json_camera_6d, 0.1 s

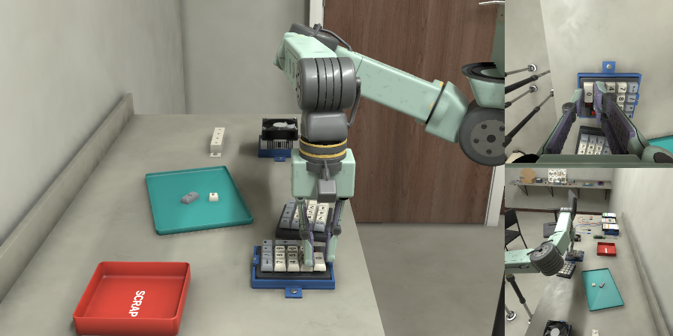R 97 117 865, 1 92 39, -100 0 4, 18. Base. Camera 498, -1 -92 -39
{"arm": {"position": [0.097, 0.117, 0.865], "rotation": [-0.035, 0.390, -0.920, -0.999, -0.001, 0.037], "gripper": 0.018}, "base": [0.000, 0.000, 0.000]}

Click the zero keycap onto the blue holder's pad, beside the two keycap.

{"arm": {"position": [0.097, 0.117, 0.865], "rotation": [-0.034, 0.389, -0.920, -0.999, -0.001, 0.037], "gripper": 0.000}, "base": [0.000, 0.000, 0.000]}
